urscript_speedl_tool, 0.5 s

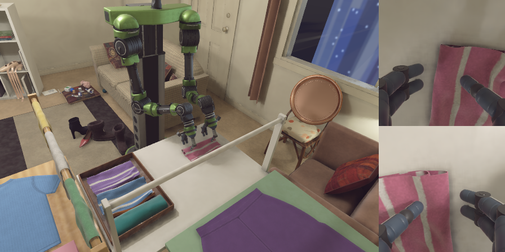R 40 962 1103, -3 100 3, -57 -4 82, 49, tips 0 -34 145, 12 32 147, -12 32 146. L 170 962 1195, -2 100 3, 61 4 -79, 48, tips 0 33 145, 12 -32 147, -12 -32 146. Base. Camera 1004, 3 59 80, 100 -5 0

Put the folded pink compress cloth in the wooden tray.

speedl(in_tool([-0.001, 0.000, 0.032, 0.00, 0.00, 0.00]), a=5) # right
rq_move(156) # right
set_thumb([0.000, 0.000, 0.000]) # right
set_index([0.000, 0.000, 0.000]) # right
set_middle([0.000, 0.000, 0.000]) # right
speedl(in_tool([0.000, 0.001, 0.032, 0.00, 0.00, 0.00]), a=5) # left
rq_move(156) # left
set_thumb([0.000, 0.000, 0.000]) # left
set_index([0.000, 0.000, 0.000]) # left
set_middle([0.000, 0.000, 0.000]) # left
set_base([0.000, 0.000, 0.000])
